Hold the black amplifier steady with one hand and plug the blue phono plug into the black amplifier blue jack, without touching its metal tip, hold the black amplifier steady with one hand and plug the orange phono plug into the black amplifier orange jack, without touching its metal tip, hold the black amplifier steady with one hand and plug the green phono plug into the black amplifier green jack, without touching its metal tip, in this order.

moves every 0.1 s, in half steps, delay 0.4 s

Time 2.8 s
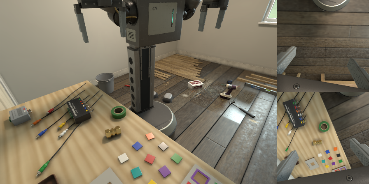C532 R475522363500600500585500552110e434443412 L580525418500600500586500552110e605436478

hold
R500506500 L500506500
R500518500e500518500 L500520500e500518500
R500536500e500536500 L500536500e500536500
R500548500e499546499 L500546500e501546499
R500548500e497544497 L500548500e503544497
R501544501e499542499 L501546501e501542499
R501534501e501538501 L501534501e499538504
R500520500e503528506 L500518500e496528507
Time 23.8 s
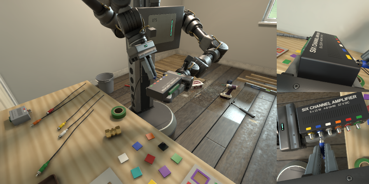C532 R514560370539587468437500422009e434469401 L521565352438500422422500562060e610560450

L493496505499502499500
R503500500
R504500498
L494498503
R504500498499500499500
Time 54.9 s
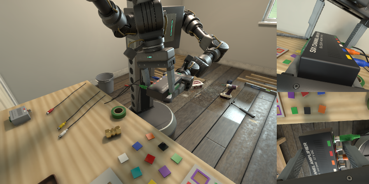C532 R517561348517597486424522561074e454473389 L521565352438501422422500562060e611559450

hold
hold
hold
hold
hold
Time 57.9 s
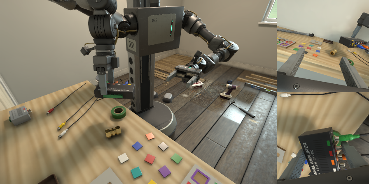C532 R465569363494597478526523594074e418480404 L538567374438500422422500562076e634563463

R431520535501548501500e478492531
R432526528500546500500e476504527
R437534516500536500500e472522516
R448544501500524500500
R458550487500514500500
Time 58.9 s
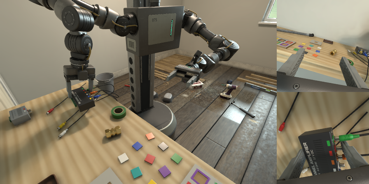C532 R433586373482598488580521557074e404487414 L538567374438500422422500562076e634563463

R503514500
hold
R501500501
hold
hold
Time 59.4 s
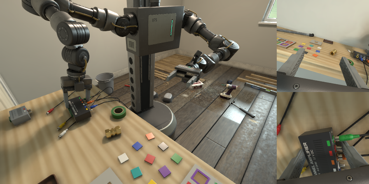C532 R431593371482598487579522557074e403493411 L538567374438500422422500562076e634563463

hold
hold
L500502500
hold
hold
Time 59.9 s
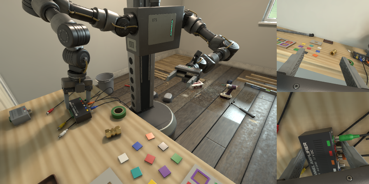C532 R431593371482598487579522557074e403493411 L538567374438500422422500562076e634563463

hold
hold
hold
hold
hold
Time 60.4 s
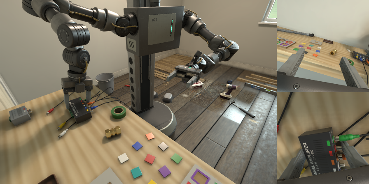C532 R431593371482598487579522557074e403493411 L538567374438500422422500562076e634563464

hold
R500502500500500500510
R500502500500500500509
hold
hold
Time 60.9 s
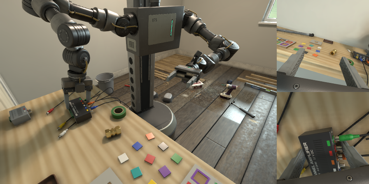C532 R431593371482598487579522557074e403493411 L538567374438500422422500562076e634563464

R501496501
R504480504
R509462505
R513448509
R519442517
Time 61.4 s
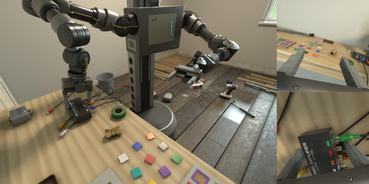C532 R431594371482597487579522557083e403493411 L538567374438500422422500562076e634563464

R531442528
R542448538
R545450540
R545454540
R536464532
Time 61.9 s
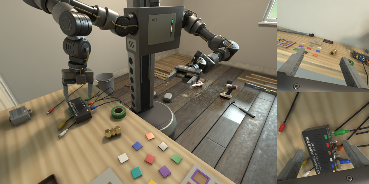C532 R436580375482597487579522557083e406483415 L538567374438500422422500562076e634563463

R525476523
R513488512
hold
hold
hold
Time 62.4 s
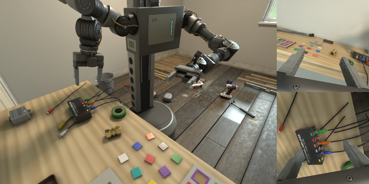C532 R446570384482597487579523557083e412472418 L538567374438500422422500562076e634563463

hold
hold
hold
hold
hold
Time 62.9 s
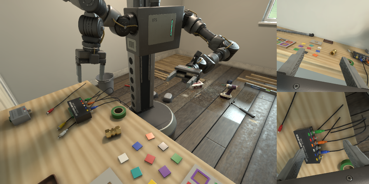C532 R446569385482597487579522557083e412471418 L538567374438500422422500562076e634563463

hold
hold
hold
hold
hold
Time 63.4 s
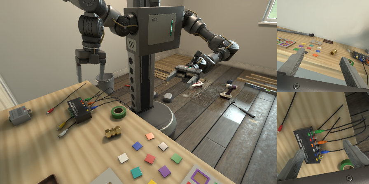C532 R446569385482598487579522557083e412471418 L538567374438500422422500562076e634563463

hold
hold
hold
hold
hold
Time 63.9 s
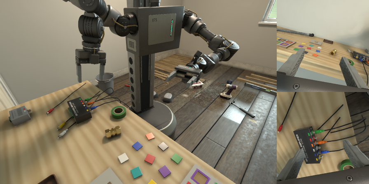C532 R446569385482598487579522557083e412471418 L538567374438500422422500562076e634563463

done
